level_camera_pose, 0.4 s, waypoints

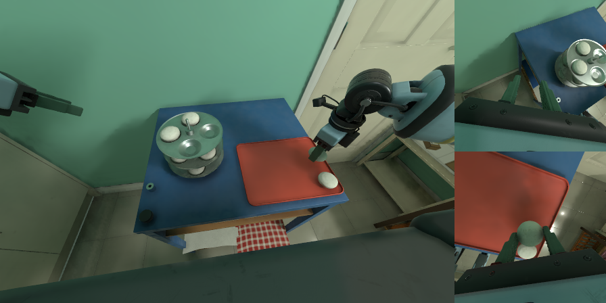R 288 381 288, 0 100 0, 79 -1 61, 51. L -369 217 297, 29 80 52, 87 1 -50, 40. Base. Camera 1246, 0 79 61, 100 0 0
R572595322500600500579499561051 L408554324529580552587501450040 B500500500

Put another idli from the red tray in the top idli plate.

R550585320501600500576499565047
